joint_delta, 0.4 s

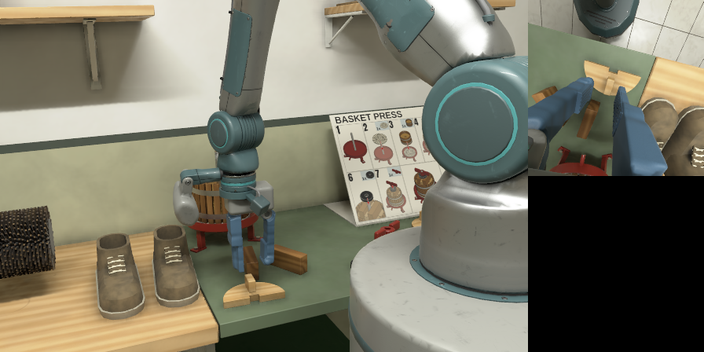R joints -27 40 123 1 17 27, 423 206 71, 0 1 -100, 0 100 1, 36. Torso joints 333. Base. Camera -412 389 470, 93 -26 -26, -28 -96 -4

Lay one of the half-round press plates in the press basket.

R506554493511454483500 B500500500
